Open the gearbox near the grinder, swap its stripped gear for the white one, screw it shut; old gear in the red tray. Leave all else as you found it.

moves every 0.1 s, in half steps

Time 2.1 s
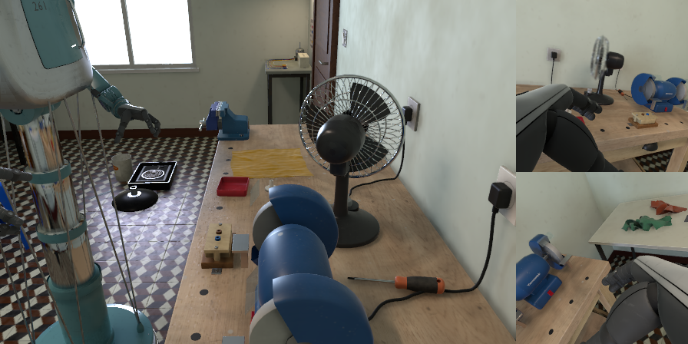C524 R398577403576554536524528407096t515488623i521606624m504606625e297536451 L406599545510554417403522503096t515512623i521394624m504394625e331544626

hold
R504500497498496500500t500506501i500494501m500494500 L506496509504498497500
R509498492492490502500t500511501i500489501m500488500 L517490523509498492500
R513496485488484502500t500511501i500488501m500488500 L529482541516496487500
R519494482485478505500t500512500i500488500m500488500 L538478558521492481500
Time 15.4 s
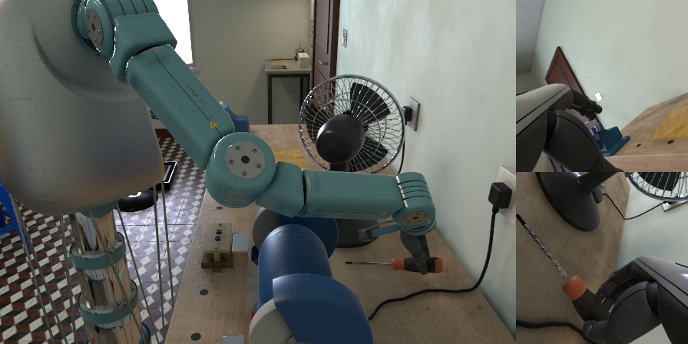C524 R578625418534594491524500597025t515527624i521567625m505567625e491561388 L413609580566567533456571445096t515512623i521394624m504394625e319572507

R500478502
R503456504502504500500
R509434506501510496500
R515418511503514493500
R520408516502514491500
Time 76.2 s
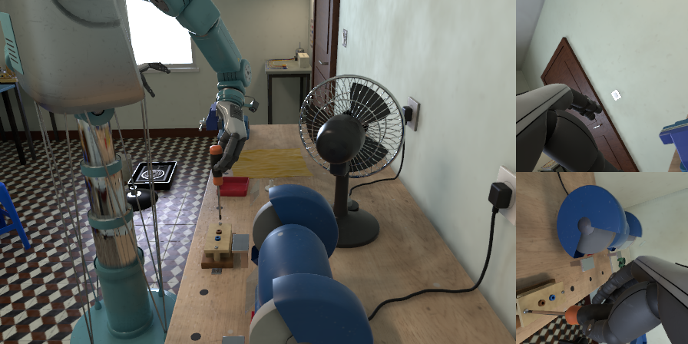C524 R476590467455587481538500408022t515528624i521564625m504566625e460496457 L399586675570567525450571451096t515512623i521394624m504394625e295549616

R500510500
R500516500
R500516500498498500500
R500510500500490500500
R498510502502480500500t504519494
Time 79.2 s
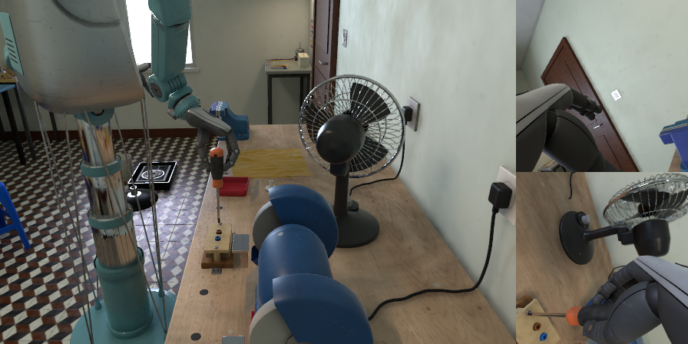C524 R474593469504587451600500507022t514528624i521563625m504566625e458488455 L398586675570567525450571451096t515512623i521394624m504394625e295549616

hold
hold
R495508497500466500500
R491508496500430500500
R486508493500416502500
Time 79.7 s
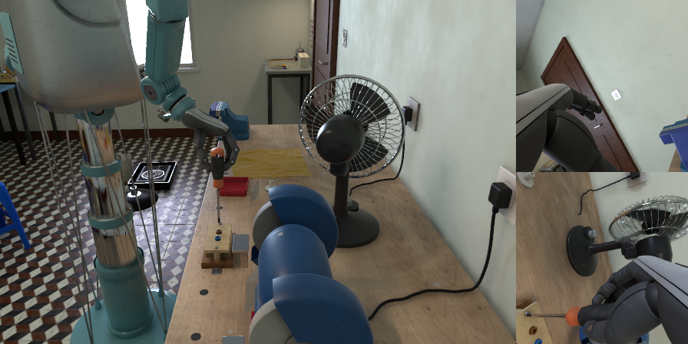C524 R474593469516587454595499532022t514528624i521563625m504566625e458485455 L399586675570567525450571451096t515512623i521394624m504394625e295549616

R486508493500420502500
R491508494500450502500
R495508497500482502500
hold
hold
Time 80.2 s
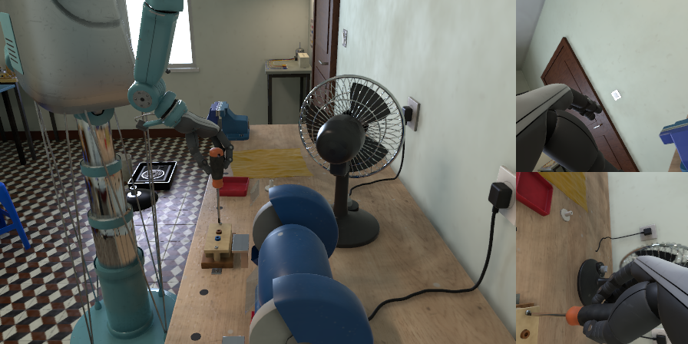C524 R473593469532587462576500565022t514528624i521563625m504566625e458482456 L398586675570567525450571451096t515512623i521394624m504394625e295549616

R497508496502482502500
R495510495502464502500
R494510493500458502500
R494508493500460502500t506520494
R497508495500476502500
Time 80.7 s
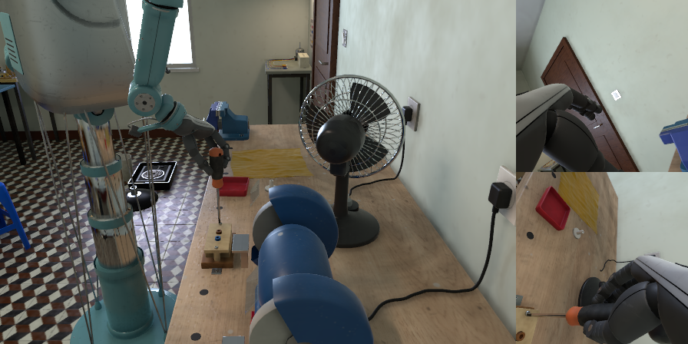C524 R473593469541587473556500583022t514528624i521564625m504566625e459481456 L398586675570567525450571451096t515512623i521394624m504394625e295549616

hold
R499508496500498502500
hold
hold
R499510496500482502500
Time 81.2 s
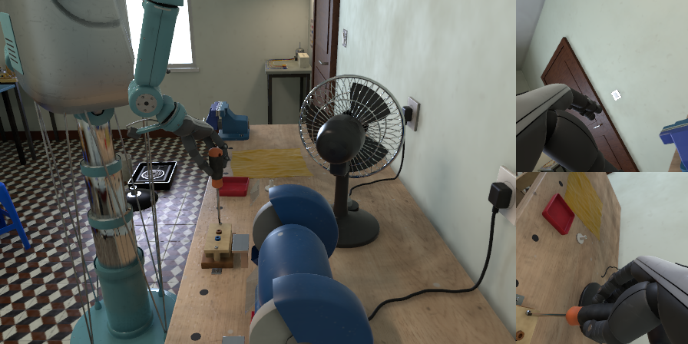C524 R472593468541587475552500585022t515528624i521564625m504566625e459481456 L398586675570567525450571451096t515512623i521394624m504394625e295549616

R497510495500466502500
R496508493500458502500
R496508493500460502500
R499510494500476502500
hold
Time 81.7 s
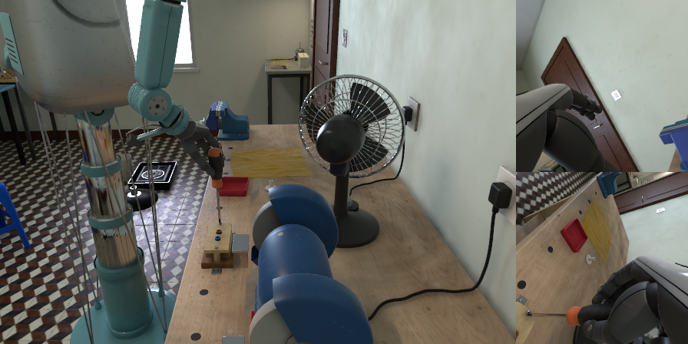C524 R472593468547588488524500597022t515528624i521564625m504566625e459480457 L398586675570567525450571451096t515512623i521394624m504394625e295549616

R500508498500498500500
hold
R500510498500500502500
hold
R502508498500494502500
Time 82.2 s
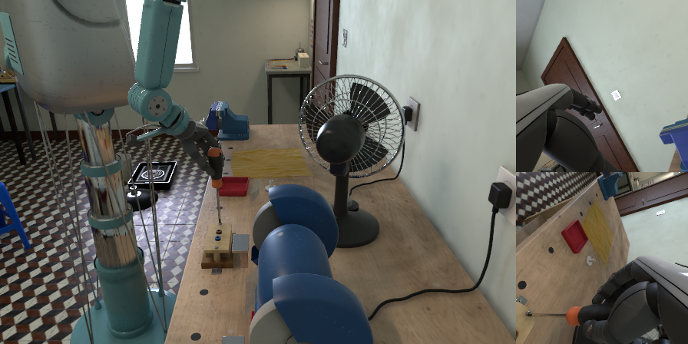C524 R472593468547588489523500597022t515528624i521564625m504566625e459480457 L398586675570567525450571451096t515512623i521394624m504394625e295549616

R501508494500462500500
R502508487500426500500
R501508485500408502500
R501510484500412502500
R500510488498446502500
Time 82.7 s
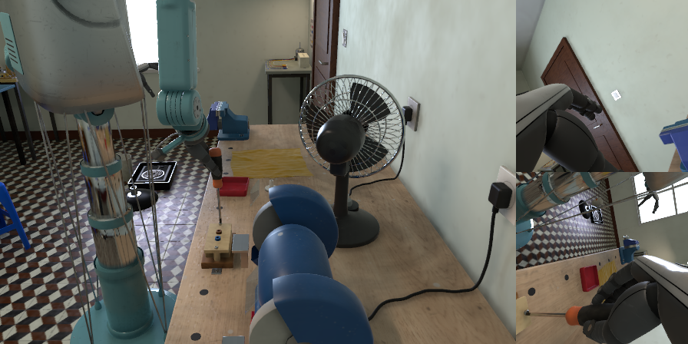C524 R472593466545587520459500591022t515528624i521564625m504566625e460482457 L399586675570567525450571451096t515512623i521394624m504394625e295549616

R499508494498480502500
hold
hold
R502496500
R502484500500504502500
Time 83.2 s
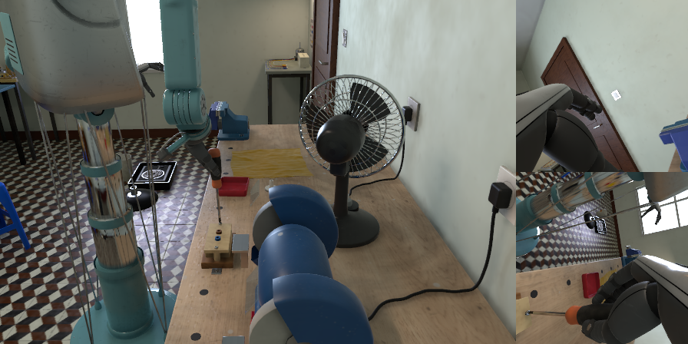C524 R472592466543588521456500590022t518528624i521564625m504565625e460482457 L399586675570567525450571451096t515512623i521394624m504394625e295549616

R501480504500524500500
R498484509500548500500
R497490513500576500500
R501496514500600500500
R505500513500610500500t500520494m500495498
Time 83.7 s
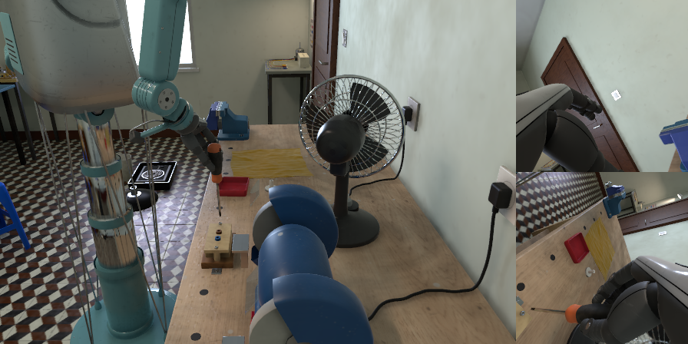C524 R472589468547588491519500598022t519527624i521564625m504565625e460477458 L399586675570567525450571451096t515512623i521394624m504394625e295549616

R506500511500612500500
R508498511500614498500
R512500508498614498500
R513500505498612500500
R515500503500612500500
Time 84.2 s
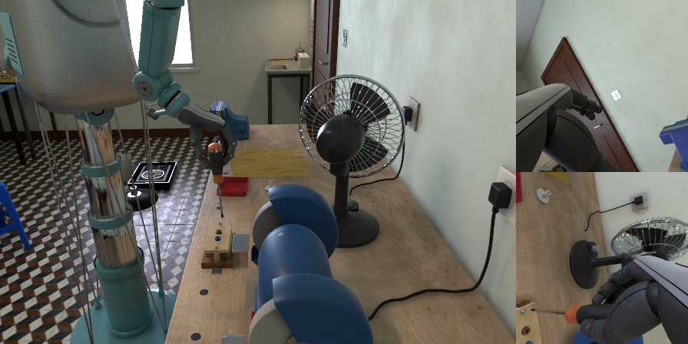C524 R474589469520588456591500542022t518527624i521564625m503565625e458480456 L399586675570567525450571451096t515512623i521394624m504394625e295549616

R515500501500612500500t499520494m501495498
R516498499500612498500
R515498495498614498500
R515498493498612498500
R513498491500602500500
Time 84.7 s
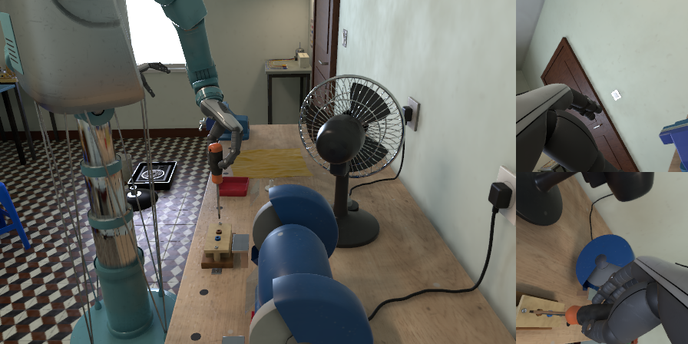C524 R475589468469587463576500436022t516527624i521564625m504565625e459491456 L399586675570567525450571451096t515512623i521394624m504394625e295549616

R510498490500588500500
R507500493498568498500
R503500495498548498500
R500504498500526500500
R502506498
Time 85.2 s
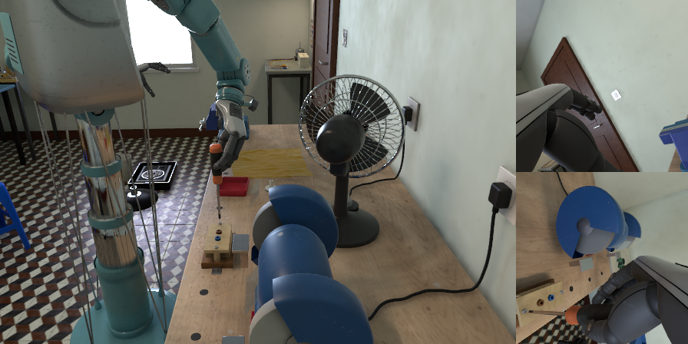C524 R476590467455587481538500408022t516528624i521564625m504566625e460495457 L399586675570567525450571451096t515512623i521394624m504394625e295549616

R500506498
hold
R500500500
hold
hold
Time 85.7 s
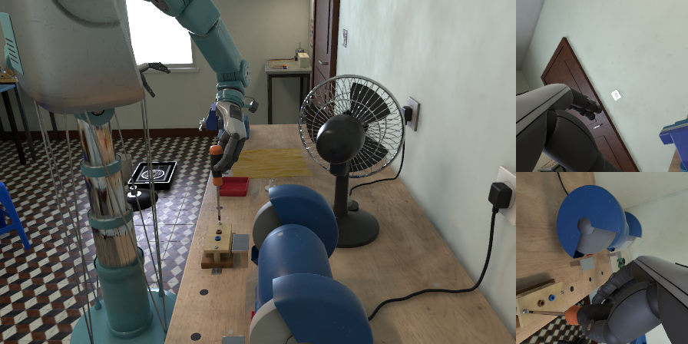C524 R476591467455587481539500408022t516528624i521564625m504566625e460496457 L399586675570567525450571451096t515512623i521394624m504394625e295549616

R500498500502500500500
R500500498504500497500
R500504498
R502506500t499520495
R502512500
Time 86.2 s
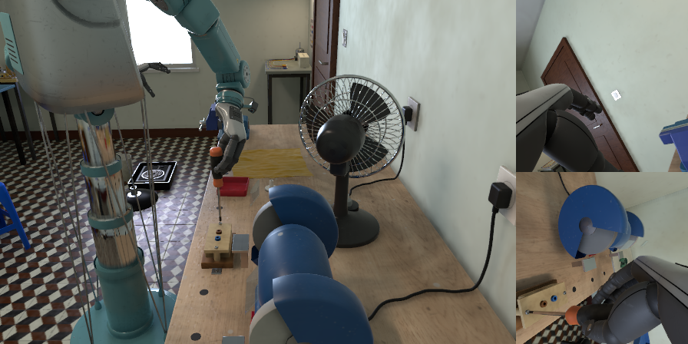C524 R476592467456588482539501408022t515527625i521564625m504566625e460495457 L399586675570567525450571451096t515512623i521394624m504394625e295549616

R500514500
R498510500500492500500
R498504502502480500500
R497502505502460502500t503520494
R495502507500444502500
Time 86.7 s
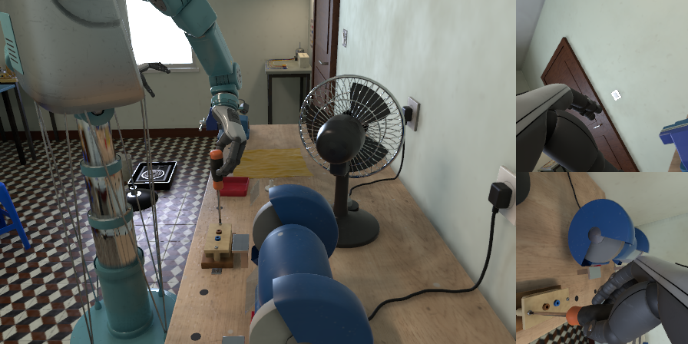C524 R476593467461588474557501418022t514528625i521563625m504566625e460496457 L399586675570567525450571451096t515512623i521394624m504394625e295549616

R493502507500438500500
R493502507500440500500
R493502506500442502500
R493502506500444502500
R495502503502464500500
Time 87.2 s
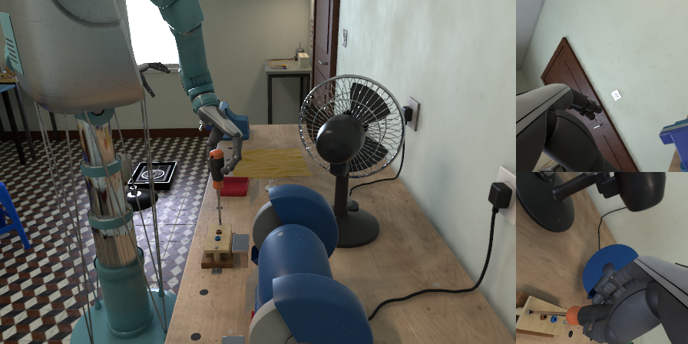C524 R476593468477588458589501454022t514528625i521563625m504566625e459492456 L399586675570567525450571451096t515512623i521394624m504394625e295549616

hold
hold
R500502500500500502500
hold
hold
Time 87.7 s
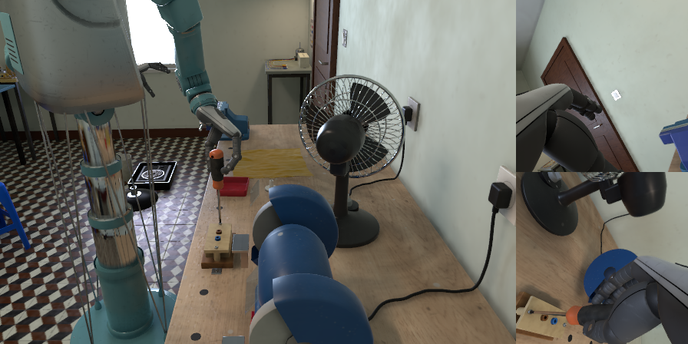C524 R475593468480588457592501460022t514528625i521563625m504566625e458491456 L399586675570567525450571451096t515512623i521394624m504394625e295549616

R496504501500474500500
R492504502500446500500
R488502500500426500500t504520494
R487502498500416500500
R487504498500412502500
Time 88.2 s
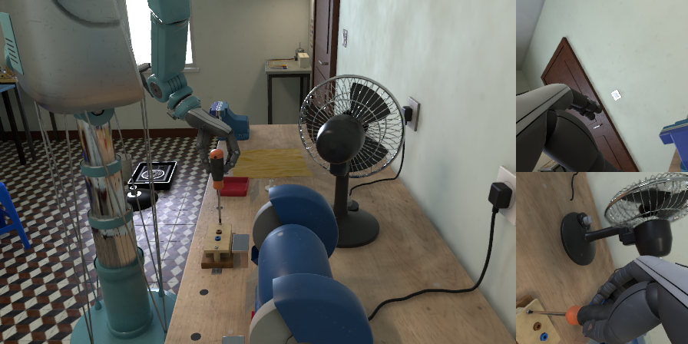C524 R474593468507588453599501517022t515528625i521563625m504566625e458486455 L399586675570567525450571451096t515512623i521394624m504394625e295549616

R489504496500412502500
R489502494500412502500
R488504492500418502500
R493504493500448502500
hold
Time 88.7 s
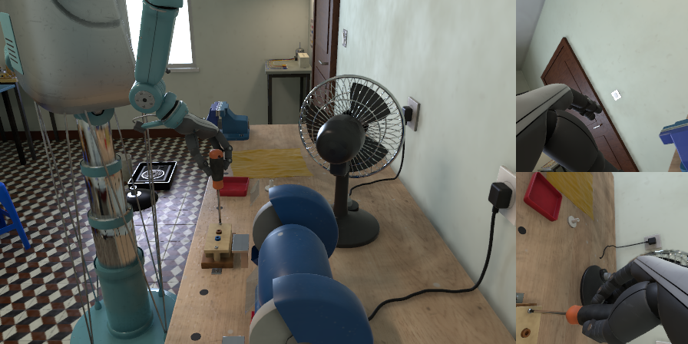C524 R473593468533588466569502572022t515528625i521564625m504566625e458481456 L399586675570567525450571451096t515512623i521394624m504394625e295549616

hold
hold
R499504496500474500500
R496504493500444500500
R496504489500426500500
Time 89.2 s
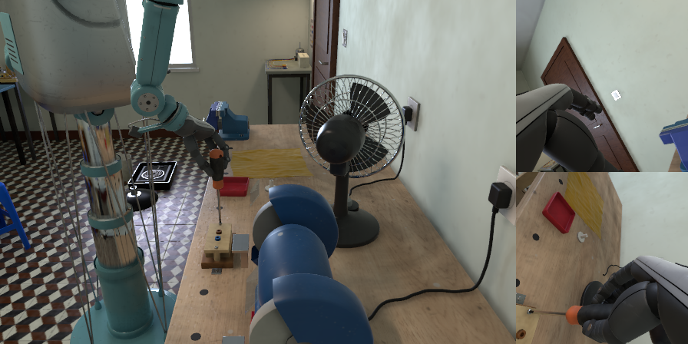C524 R473593468539588474554501584022t515528625i521564625m504566625e458480456 L399586675570567525450571451096t515512623i521394624m504394625e295549616

R496504489500418502500
R498502488500414502500
R499504486500412500500
R501504485500412500500
R501504485498418502500
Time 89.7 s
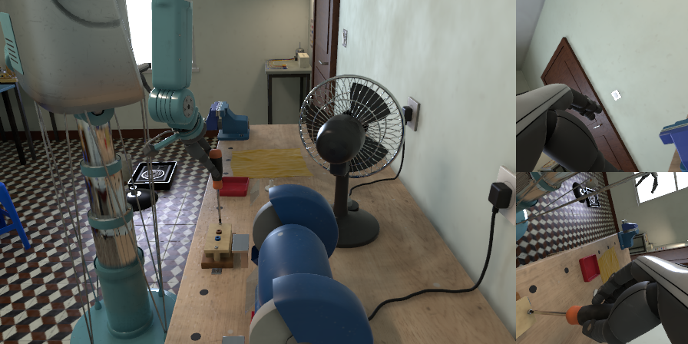C524 R472593467546588510477501597022t515528625i521564625m504566625e459481456 L399586675570567525450571451096t515512623i521394624m504394625e295549616

R502504491498448502500
hold
hold
hold
R504490499
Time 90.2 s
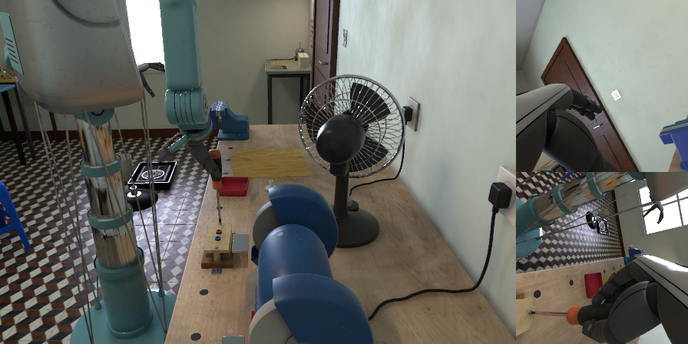C524 R472593466542589519456501590022t515528625i521564625m504566625e459482457 L399586675570567525450571451096t515512623i521394624m504394625e295549616

R504480499500504500500
R503478505502524498500
R500482508502548498500
R498490513500578500500
R501496514500600500500
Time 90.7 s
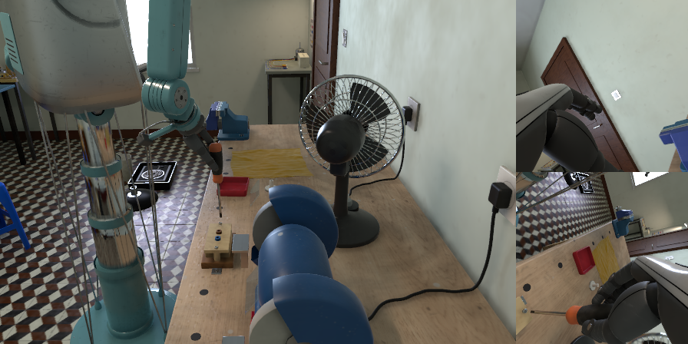C524 R473589467547588504489501599022t516527625i521564625m504566625e459476458 L399586675570567525450571451096t515512623i521394624m504394625e295549616

R503500514500610500500
R506500511500612500500
R510498510500614500500
R512498508498614498500
R511500506498612500500
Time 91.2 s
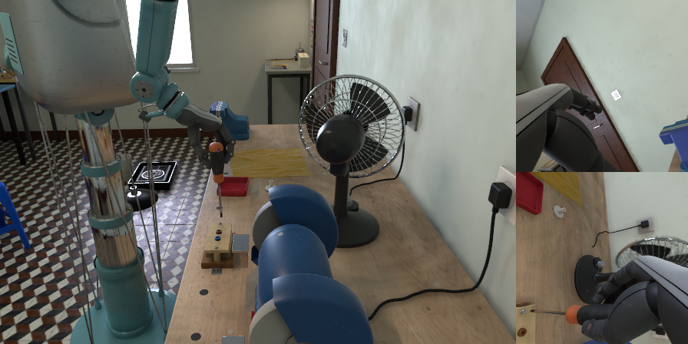C524 R474589468523588459586502551022t516527625i521564625m504566625e457477456 L399586675570567525450571451096t515512623i521394624m504394625e295549616

R513500502500612500500t501521493m500495498
R516500499500612498500
R516500497498614498500
R515498495498614500500
R513498493500612500500
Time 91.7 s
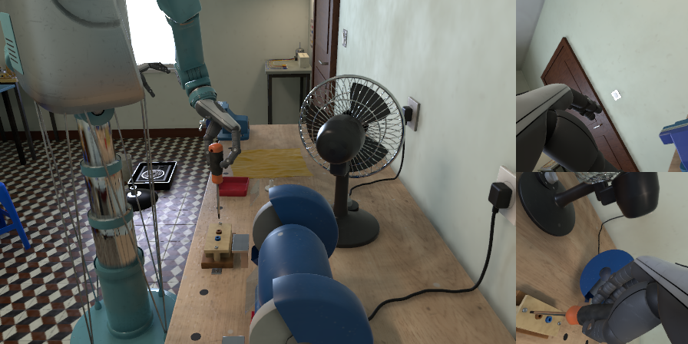C524 R475589468475588460587502451022t515528625i521564625m504566625e458487455 L399586675570567525450571451096t515512623i521394624m504394625e295549616

R511498494500602498500
R509498492498588498500
R507500493498568500500
R503500493500548500500
R501504496500524500500
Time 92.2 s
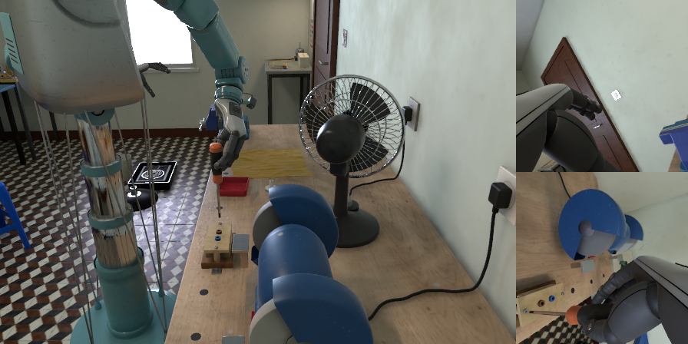C524 R476589467456588483539502408022t515528625i521564625m504566625e460493457 L399586675570567525450571451096t515512623i521394624m504394625e295549616

R502508498
R500506500498500500500
hold
hold
R500504500502500500500
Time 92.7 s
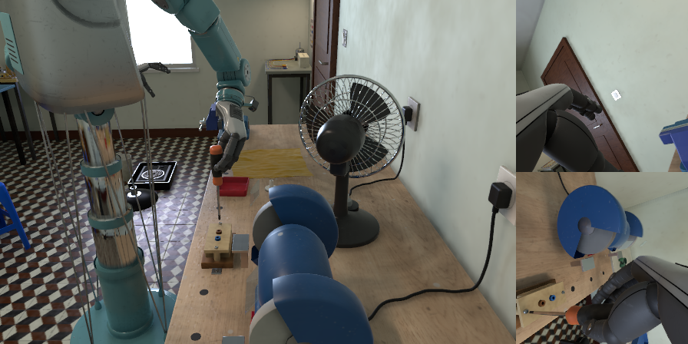C524 R476590467456588482539501408022t515528625i521564625m504566625e460495457 L399586675570567525450571451096t515512623i521394624m504394625e295549616

R500508500
R500514498
R500516500500498498500
R500510502500492498500
R499504504500480500500
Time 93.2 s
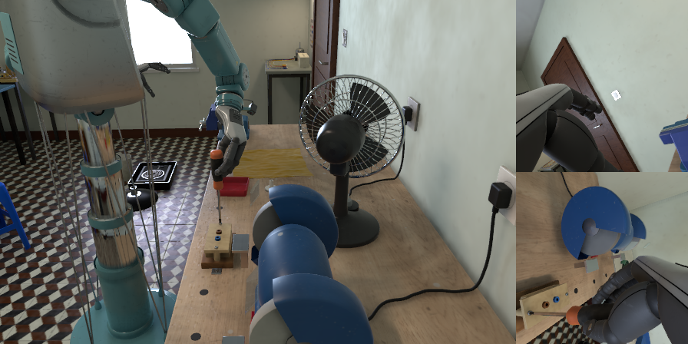C524 R476593467457588481542501409022t515528624i521564625m504566625e460496457 L399586675570567525450571451096t515512623i521394624m504394625e295549616

R497504505500460502500
R495504507502442502500
R491502508502420500500
R489502508500402500500
R487504509500394500500
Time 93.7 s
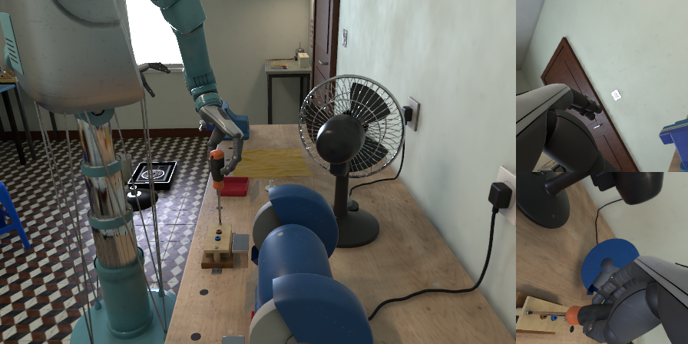C524 R476593468475588460585501448022t515528624i521564625m504566625e459492456 L399586675570567525450571451096t515512623i521394624m504394625e295549616

R485504507500400502500
R489502504500438502500
R494502501502476502500
hold
hold
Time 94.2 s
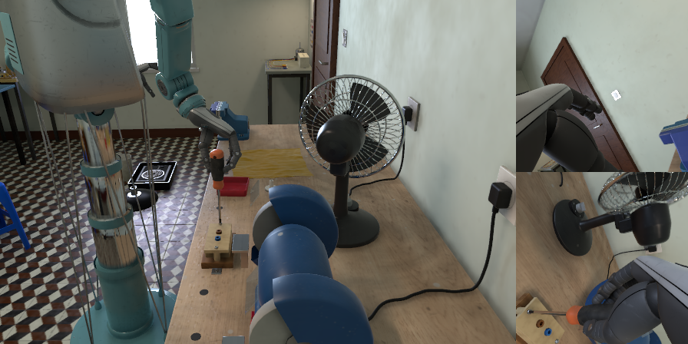C524 R475593468496588453600502494022t515528624i521564625m504566625e458487455 L399586675570567525450571451096t515512623i521394624m504394625e295549616

R496504501500474500500
R492504500500444500500
R489502496500418502500
R489502494500400502500
R486502493500392500500
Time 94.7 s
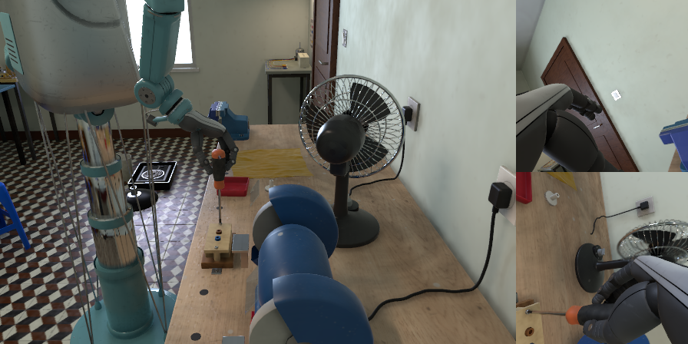C524 R474593468526588460583501556022t515528624i521564625m504566625e457482455 L399586675570567525450571451096t515512623i521394624m504394625e295549616

R484502493500398502500
R488504492500436502500
R495504495498476502500
hold
hold
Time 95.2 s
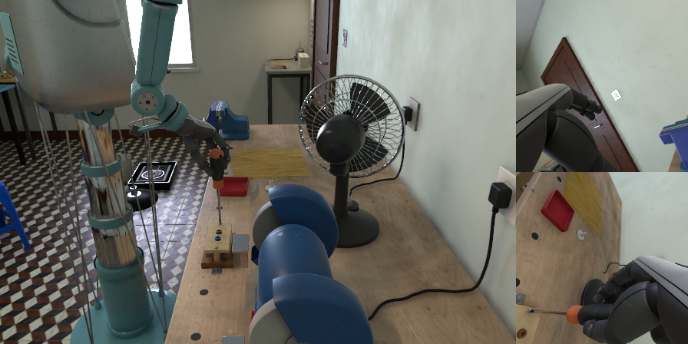C524 R473593468538588472556502583022t515528624i521564625m504566625e458480455 L399586675570567525450571451096t515512623i521394624m504394625e295549616

R499502496500474500500
R496502493500444500500
R496502489500418502500
R497502486500400502500
R499502484500392500500
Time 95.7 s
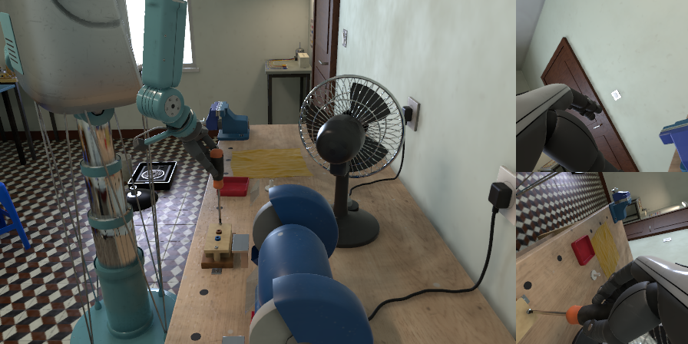C524 R473593467547588503493501600022t515528624i521564625m504566625e458480456 L399586675570567525450571451096t515512623i521394624m504394625e295549616

R501502484498400500500
R502504487498436502500
hold
hold
hold
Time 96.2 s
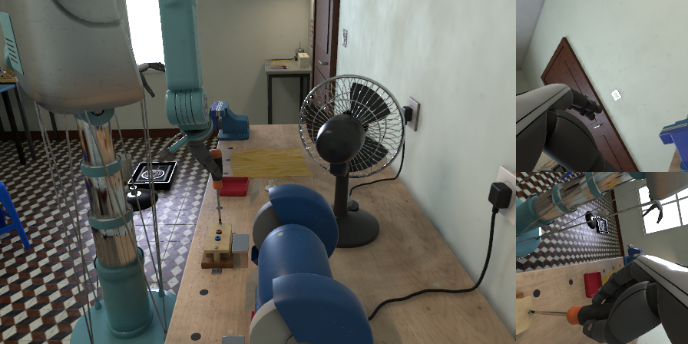C524 R472593466542588520456501590022t515528624i521564625m504566625e459482456 L398586675570567525450571451096t515512623i521394624m504394625e295549616

R502490500
R502478500498504500500
R501478504500524498500
R498484509500548498500
R498490511500578500500
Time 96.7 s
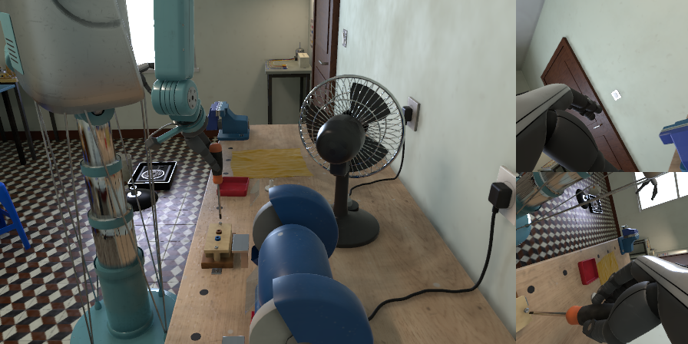C524 R473589466546588508480502598022t515528624i521564625m504566625e459477457 L399586675570567525450571451096t515512623i521394624m504394625e295549616

R501496514500600500500
R503500514500610500500
R507498513500612498500
R510498510500612498500
R512500508500612500500
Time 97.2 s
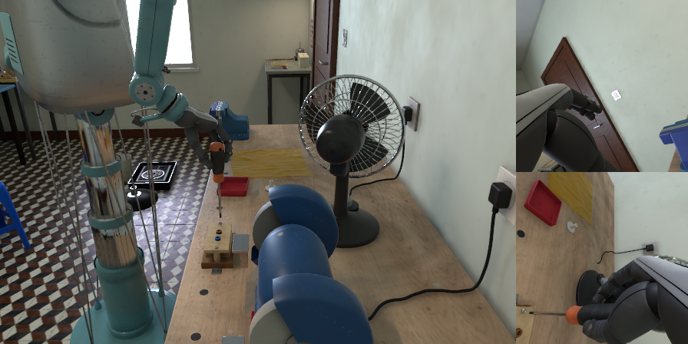C524 R474589468531588465573501568022t515528624i521564625m504566625e457476456 L399586675570567525450571451096t515512623i521394624m504394625e295549616

R511500506500614500500
R513500503498614500500
R514500499498612500500
R516498497500612498500
R515498495500614498500
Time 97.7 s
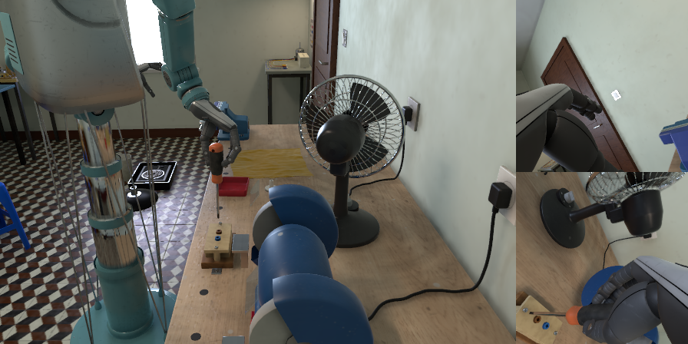C524 R475589468484588456596502470022t515528624i521564625m504566625e457485455 L399586675570567525450571451096t515512623i521394624m504394625e295549616

R515498493498612498500
R513498493498602498500
R511498492500588498500
R507500493500568500500
R503500495500548500500
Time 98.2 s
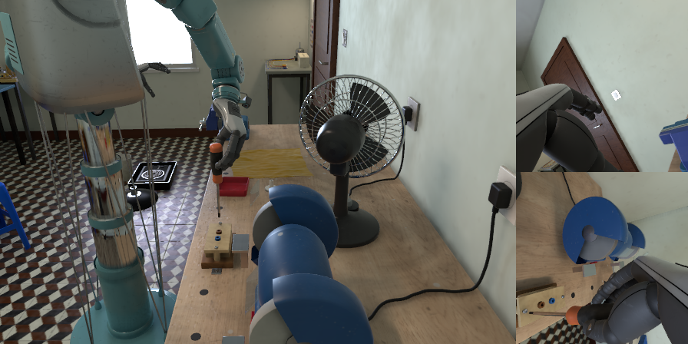C524 R476589467458588478549502413022t515528624i521564625m504566625e459492457 L399586675570567525450571451096t515512623i521394624m504394625e295549616

R502504498498526500500
R502508498
hold
hold
hold
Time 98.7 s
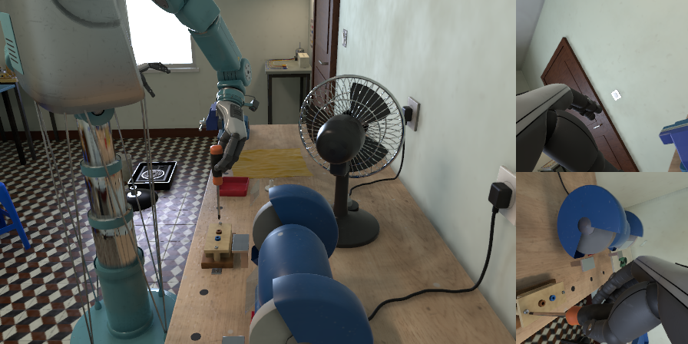C524 R476590467455588483538501408022t515528624i521564625m504566625e460494457 L399586675570567525450571451096t515512623i521394624m504394625e295549616

R500500500500498498500
R500504500499498496500
R498506500
R498508500
R500512500
